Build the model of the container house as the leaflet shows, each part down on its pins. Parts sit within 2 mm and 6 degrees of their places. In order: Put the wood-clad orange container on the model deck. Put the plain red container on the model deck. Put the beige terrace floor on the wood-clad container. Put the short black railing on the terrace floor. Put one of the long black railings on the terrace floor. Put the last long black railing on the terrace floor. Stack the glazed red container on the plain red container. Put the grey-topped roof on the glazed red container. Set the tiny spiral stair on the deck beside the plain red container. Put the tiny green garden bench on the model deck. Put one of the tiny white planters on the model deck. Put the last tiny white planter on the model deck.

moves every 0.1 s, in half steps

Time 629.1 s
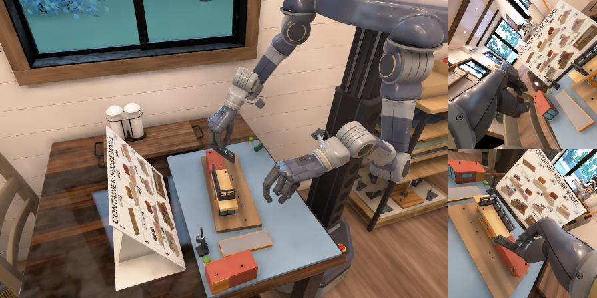C537 R501652453502600502421503439002t515536624i524553626m506553626r490542559l478541553e530637537 L534635378465590475591539512023t515472624i524435626m506435626r490459566l479461559e631644421

R511496450500538500500e466484436
R511496450499538499500e470482432
R512496449499538499500e476478426
R513498436500538500500e478472415
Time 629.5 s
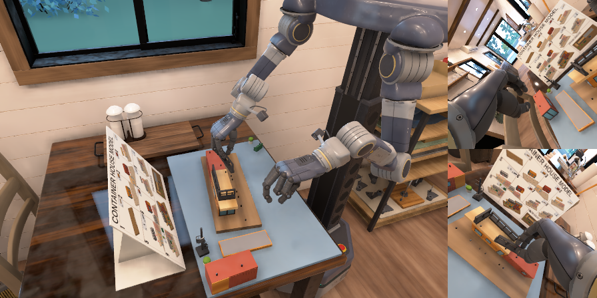C537 R503651442503600501407503464002t515536624i524553626m506553626r490542559l478541553e524633522 L534635377465590475591539512023t515472624i524435626m506435626r490459566l479461559e631644421

R514502429500534500500e485470410
R513508441499520499500
R509510464499508499500
R504510487
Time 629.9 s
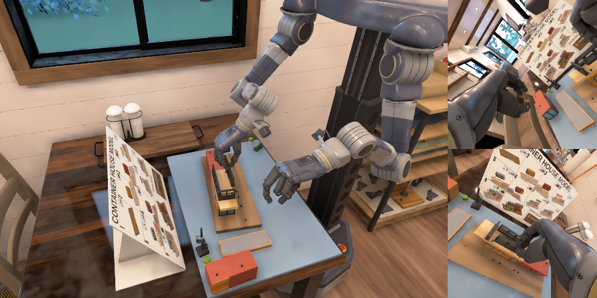C537 R505653429504600500402504480002t515536624i524553626m506553626r490542559l478541553e522628508 L534635377465590475591539512023t515472624i524435626m506435626r490459566l479461559e631644421

R503510500
R503514503
R501516501
R501512499
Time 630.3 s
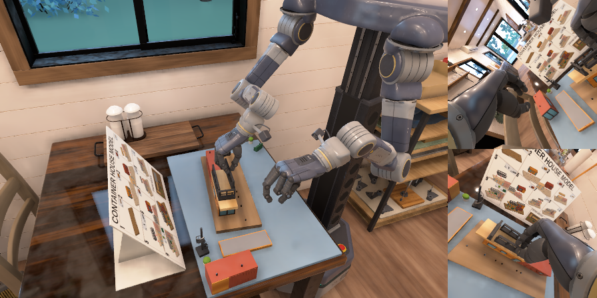C537 R506656429504600500402504480002t515536624i524553626m506553626r490542559l478541553e523629508 L534635377465590475591539512023t515472624i524435626m506435626r490459566l479461559e631644421

R500508497
R501504499
R503500500
hold
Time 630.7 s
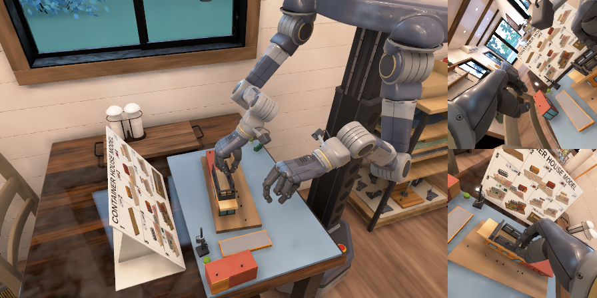C537 R506657428504600500402504480002t515536624i524553626m506553626r490542559l478541553e524629508 L534635377465590475591539512023t515472624i524435626m506435626r490459566l479461559e631644421

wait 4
R500500503
hold
R500498503
R500498503
hold
hold
R499502501501502499500
